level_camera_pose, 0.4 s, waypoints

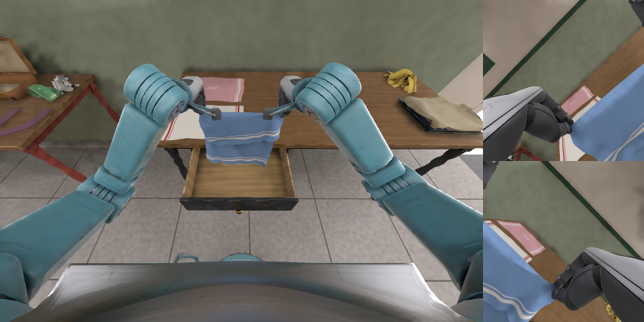R 118 297 394, 0 94 33, 0 -33 94, 0, tips 15 31 124, 21 45 124, 4 44 124. L -117 298 394, 0 94 34, 1 34 -94, 0, tips 13 -42 123, 22 -47 124, 5 -43 123. Base. Head 0 55. Camera 1400, 0 82 57, 100 0 0
R530574349500594533500467594000t500500500i500500500m500500500 L471574348500594534501534406000t500500500i500500500m500500500 B500500500 E500500

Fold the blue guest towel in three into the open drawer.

R530574349500594533499467594000t505535484i497477487m502491494 L471575349500594534501534406000t506468482i495524486m500508495 B492537490
